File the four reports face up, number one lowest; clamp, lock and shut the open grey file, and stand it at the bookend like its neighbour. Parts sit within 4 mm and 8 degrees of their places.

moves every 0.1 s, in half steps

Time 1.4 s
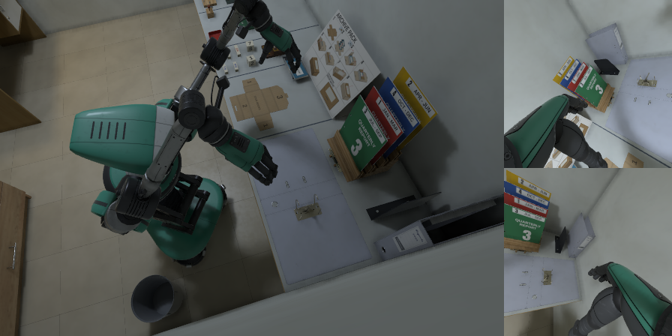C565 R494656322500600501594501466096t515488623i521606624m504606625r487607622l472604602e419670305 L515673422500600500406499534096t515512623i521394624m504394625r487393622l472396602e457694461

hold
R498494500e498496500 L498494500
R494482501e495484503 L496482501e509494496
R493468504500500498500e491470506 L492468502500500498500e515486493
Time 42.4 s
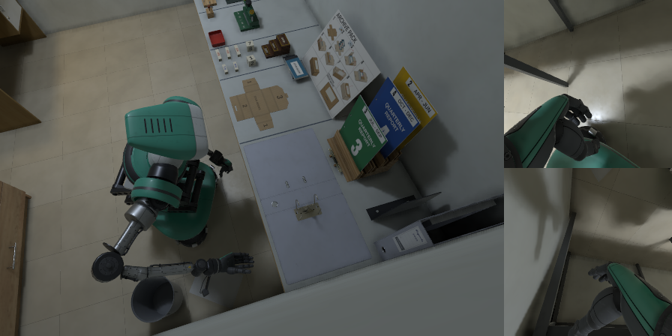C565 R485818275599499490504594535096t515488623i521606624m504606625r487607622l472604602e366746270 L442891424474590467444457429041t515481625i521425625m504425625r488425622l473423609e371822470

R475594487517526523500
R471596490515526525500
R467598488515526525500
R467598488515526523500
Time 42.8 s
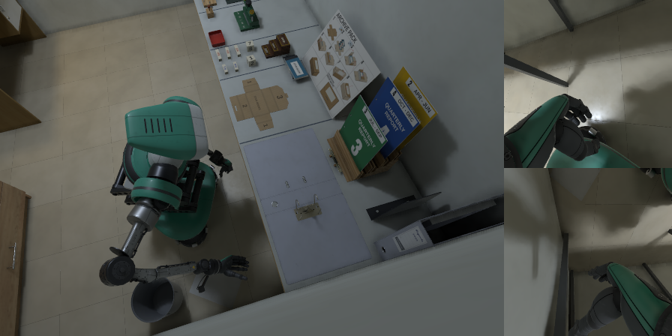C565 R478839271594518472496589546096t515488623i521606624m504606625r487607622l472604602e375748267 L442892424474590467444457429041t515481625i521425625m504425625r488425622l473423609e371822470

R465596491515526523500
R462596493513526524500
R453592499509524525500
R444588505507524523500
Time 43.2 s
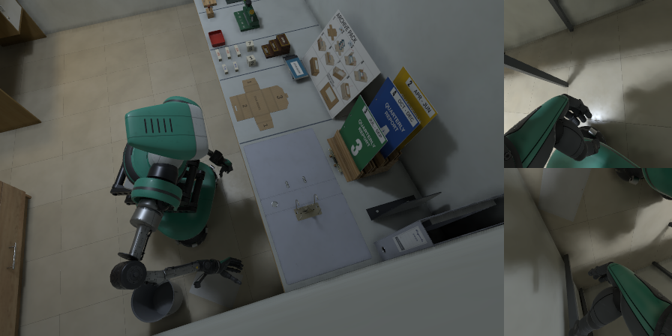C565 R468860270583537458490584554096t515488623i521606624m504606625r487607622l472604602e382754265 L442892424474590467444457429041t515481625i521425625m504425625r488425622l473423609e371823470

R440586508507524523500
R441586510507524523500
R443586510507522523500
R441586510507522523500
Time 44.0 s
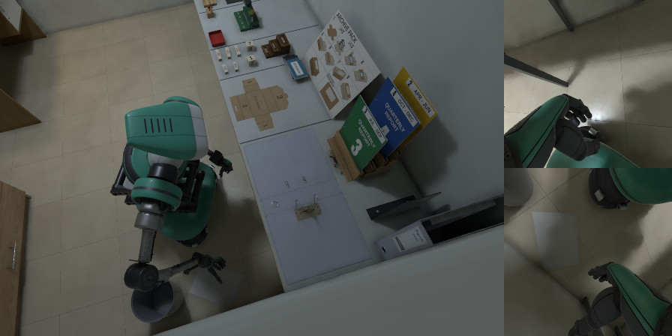C565 R439896275549562439484576564096t515488623i521606624m504606625r487607622l472604602e385775265 L442891424474590467444457429041t515481625i521425625m504425625r488425622l473423609e371823470

R420564529498520521500
R420562529498520521500
R420564527498520521500
R422562526498518521500
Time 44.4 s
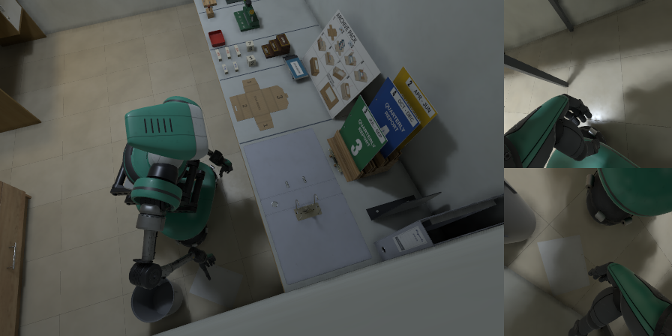C565 R421910280530567432482574565096t515488623i521606624m504606625r487607622l472604602e384786267 L442891424474590467444457429041t515481625i521425625m504425625r488425622l473423609e371823470

R437550523499514516500
R455536517498510513500
R475518509499506506500
hold
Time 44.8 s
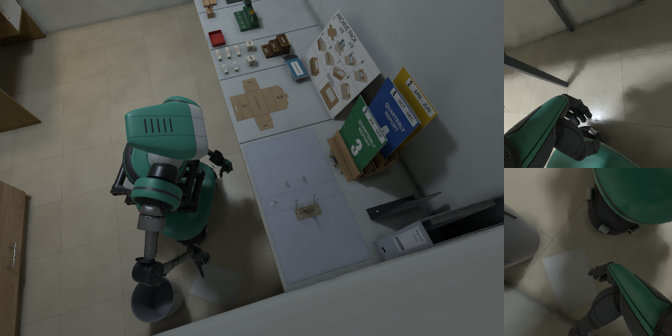C565 R412917283520568429481573565096t515488623i521606624m504606625r487607622l472604602e384794270 L442891424474590467444457429041t515481625i521425625m504425625r488425622l473423609e371823470

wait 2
R500500500
hold
R498510502
R497526507
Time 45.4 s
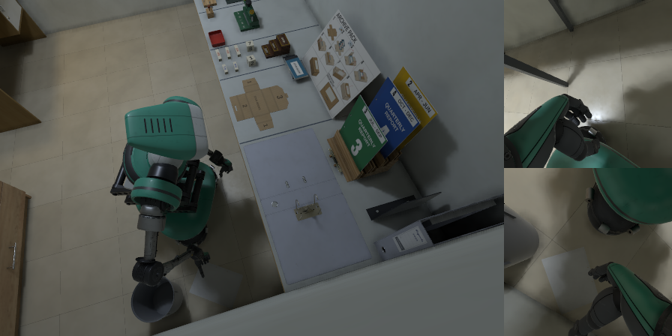C565 R412918284520568430481573565096t515488623i521606624m504606625r487607622l472604602e384794271 L442891424474590467444457429041t515481625i521425625m504425625r488425622l473423609e371822470

R492548510
R489568515e508556531
R488580519
R490582522
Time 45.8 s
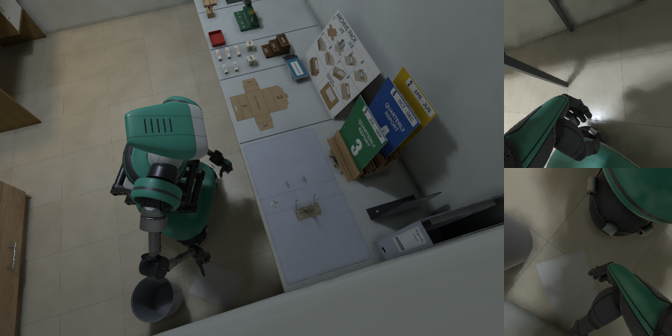C565 R410933287520568429481573565096t515488623i521606624m504606625r487607622l472604602e385805277 L442891424474590467444457429041t515481625i521425625m504425625r488425622l473423609e371822470

R486578523
R486572523
R486568523
R488564523
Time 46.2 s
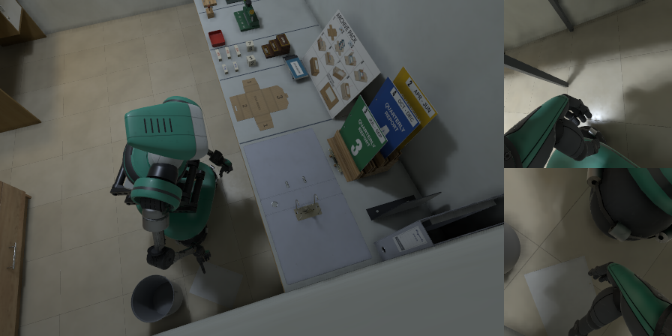C565 R407949292520568429481574565096t515488623i521606624m504606625r487607622l472604602e386818288 L442891424474590467444457429041t515481625i521425625m504425625r488425622l473423609e371822470

R490558520
R491548518
R493542516
R493542514
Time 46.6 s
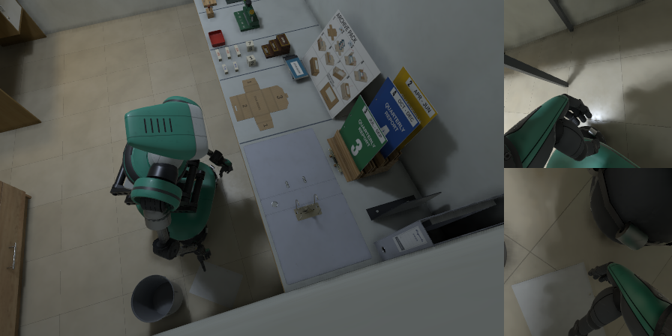C565 R405960295520568429481573565096t515488623i521606624m504606625r487607622l472604602e388827300 L442891424474590467444457429041t515481625i521425625m504425625r488425622l473423609e371822470

R492536512
R496528509
R497516505
R498506502
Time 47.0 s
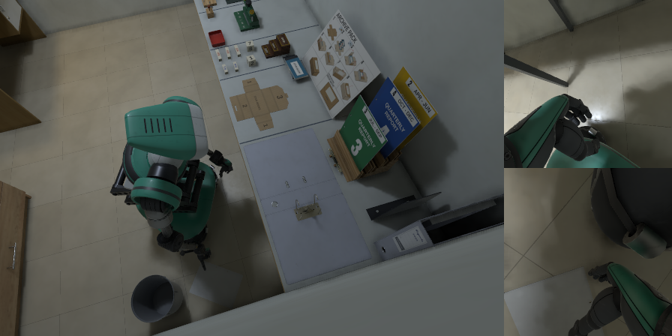C565 R404965297521568430481573565096t515488623i521606624m504606625r487607622l472604602e390832309 L442892424474590467444457429041t515481625i521425625m504425625r488425622l473423609e371822470

hold
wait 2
R500502500
R500504500
R500506502
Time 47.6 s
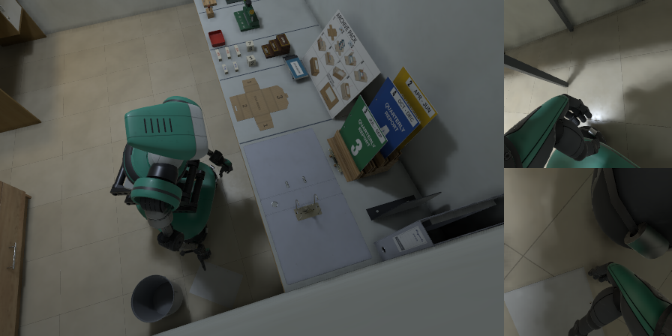C565 R404965297521568430481573565096t515488623i521606624m504606625r487607622l472604602e391832310 L442892424474590467444457429041t515481625i521425625m504425625r488425622l473423609e371822470

R500506502
R500506500
R500506500
R500506500
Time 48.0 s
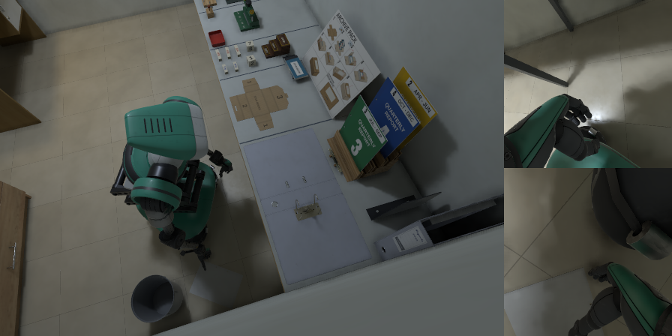C565 R404967297521568430481573565096t515488623i521606624m504606625r487607622l472604602e392833314 L442892424474590467444457429041t515481625i521425625m504425625r488425622l473423609e371822470

R500504500
R500506502
R500506500
R500506500
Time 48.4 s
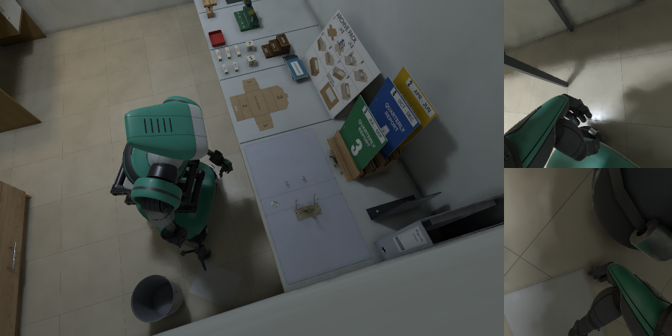C565 R404968297521568430481573565096t515488623i521606624m504606625r487607622l472604602e394834317 L442892424474590467444457429041t515481625i521425625m504425625r488425622l473423609e371822470

R500504498
R498506500
R498506500
hold
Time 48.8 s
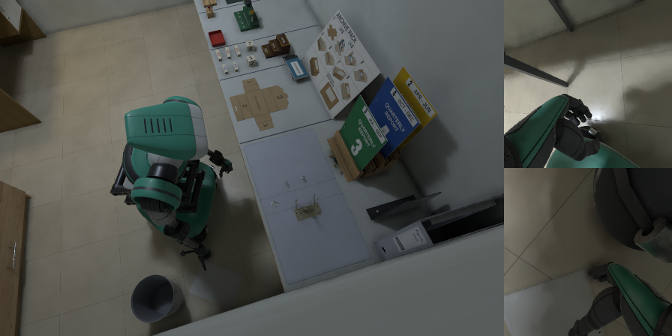C565 R404970297521568430481573565096t515488623i521605624m504606625r487607622l472604602e396836324 L442891424474590467444457429041t515481625i521425625m504425625r488425622l473423609e371822470

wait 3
Rm500502500
hold
Ri500502500
hold
hold
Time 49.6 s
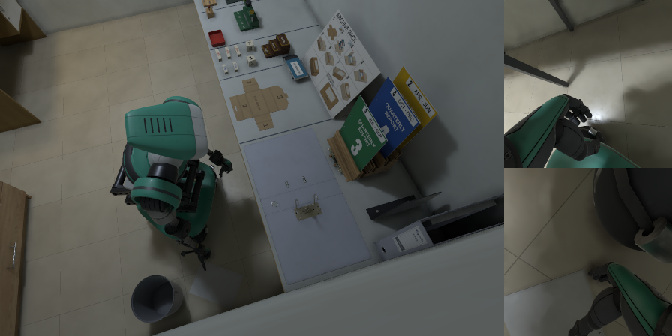C565 R404970297521568430481573565096t515488623i521605625m504605626r487607622l472604602e397836325 L442892424474590467444457429041t515481625i521425625m504425625r488425622l473423609e371822470

R502498500m500503499 B501498500
B502496500
B502495500
Ri500501500 B503494500
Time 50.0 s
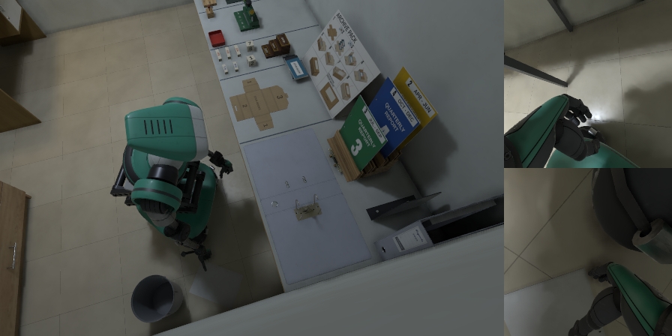C565 R404970296521569430481573566096t515488623i521605624m504607624r487607622l472604602e396835322 L442892422474590467444457429041t515481625i521425625m504425625r488425622l473423609e371822468

B504492500
Rm499501501 B504491500
Rm500500501 B505489500
R501498496498500500500m499501501 B499502500
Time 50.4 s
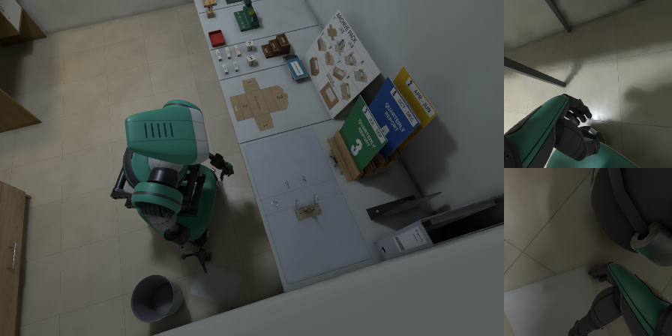C565 R405970292520569431481572566096t515488623i521606624m504607625r487607622l472604602e397835317 L444891418474590467444457429041t515481625i521425625m504425625r488425622l473423609e372822464

hold
hold
R504500497498500498500
Rm500499500
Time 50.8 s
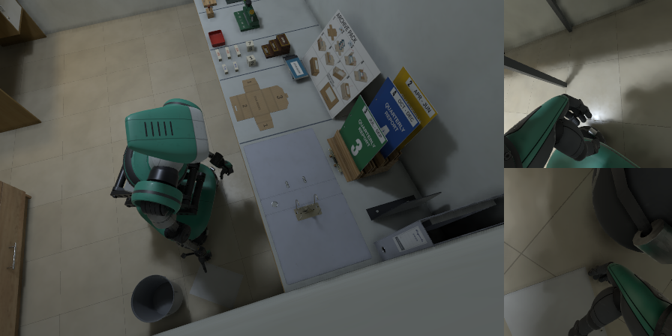C565 R405970295520569431481572567096t515488623i521604625m504604626r487607622l472604602e397836320 L443891420474591467444457429041t515481625i521425625m504425625r488425622l473423609e372822466

R502498498
Rm501502500
hold
hold
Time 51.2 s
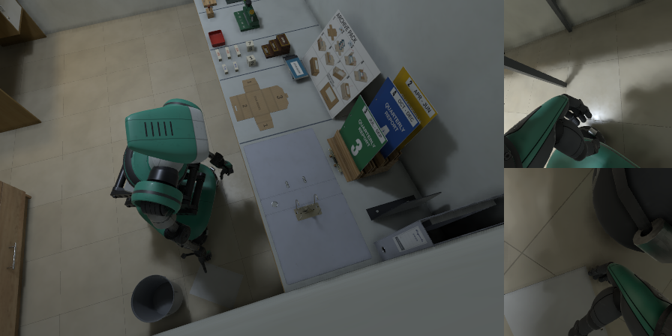C565 R405970294520569430481573566096t515488623i521606624m504606626r487607622l472604602e397835319 L443891420474590467444457429041t515481625i521425625m504425625r488425622l473423609e372822466

hold
R500500500500500500500m500501500
hold
Rm500502499
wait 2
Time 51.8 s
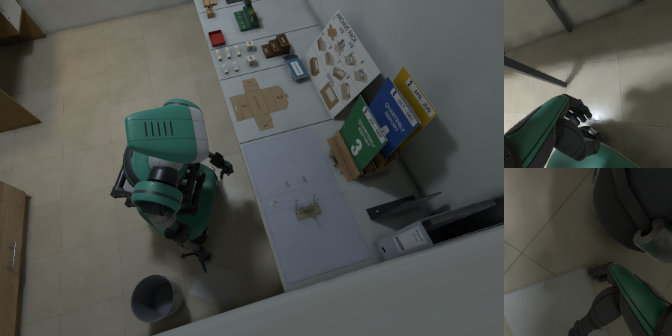C565 R405970294520569430481572566096t515488623i521606624m504606625r487607622l472604602e397835320 L443892420474590467444457429041t515481625i521425625m504425625r488425622l473423609e372822466

R500498500
R500496500
Rm500501500
Rm500499501
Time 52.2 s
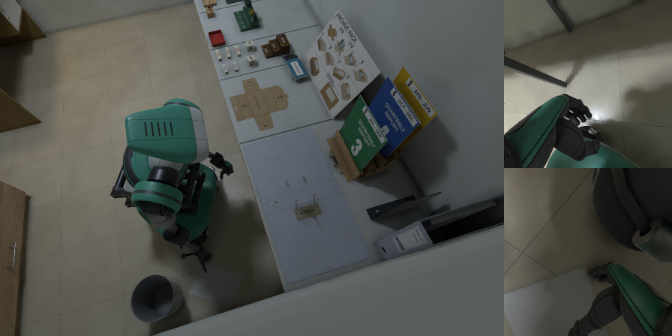C565 R405969294520569430481573566096t515488623i521606624m504607625r487607622l472604602e396835317 L443891420474590467444457429041t515481625i521425625m504425625r488425622l473423609e372822466

hold
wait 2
B501498500
B502497500
B502495500
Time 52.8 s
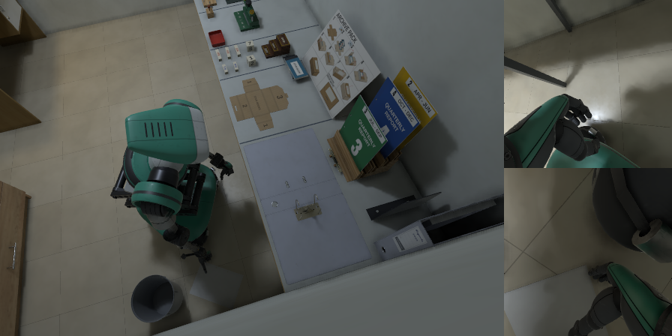C565 R405969293520569430481573566096t515488623i521606624m504606626r487607622l472604602e396835316 L443891419474590467444457429041t515481625i521425625m504425625r488425622l473423609e372822465

B503493500
B504491500
B504490500
Ri500498501 B505489500
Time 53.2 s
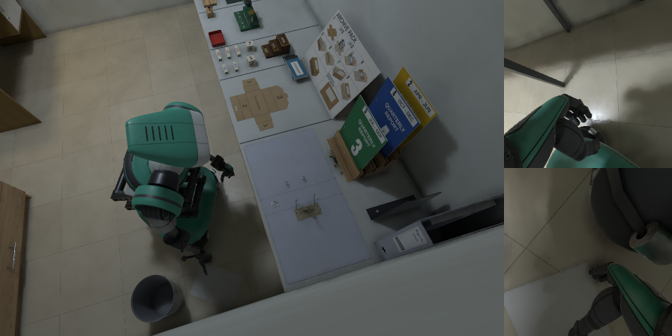C565 R406969290520570431481572567096t515488623i521609623m504606626r487607622l472604602e397835312 L444892415474590466444457429041t515481625i521425625m504425625r488425622l473423609e373822462

R502500498i500496502 B499502500
R502500491
Ri501497501
R505500495498500498500
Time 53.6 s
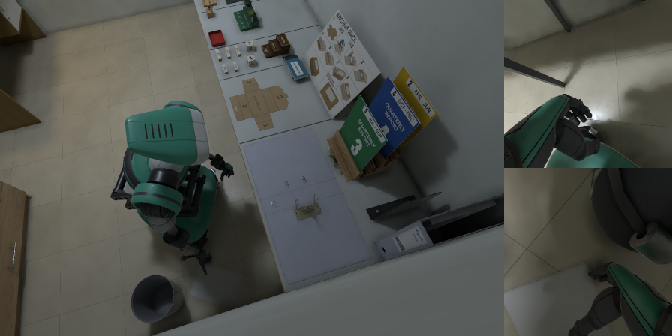C565 R406969291520569431481572567096t515488623i521604625m504606626r487607622l472604602e397835313 L444892417474590466444457429041t515481625i521425625m504425625r488425622l473423609e373822463

Ri501501500
R502498500i500504499
hold
Ri500504499
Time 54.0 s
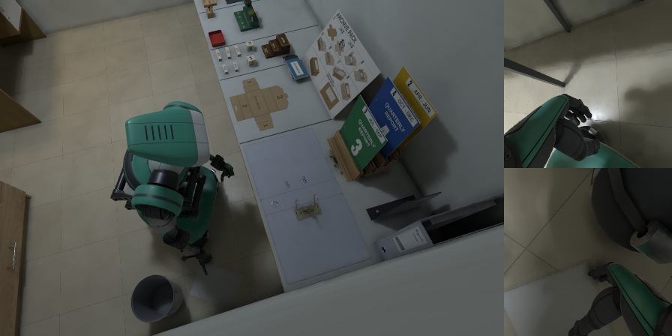C565 R406969291520570431481572567096t515488623i521604625m504606626r487607622l472604602e397835312 L444892416474590467444457429041t515481625i521425625m504425625r488425622l473423609e373822462

Ri500504499
hold
R500500500500500500500i500505498
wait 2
Ri500506498
